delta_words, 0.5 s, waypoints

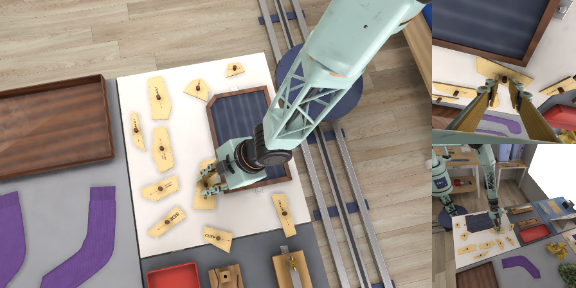R -14 996 150, -47 87 -15, 31 0 -95, 30. Base. Camera 1033, 2 96 27, 100 -2 0

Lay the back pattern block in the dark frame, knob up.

R right 0 tipaway 0 close 30 B500500500
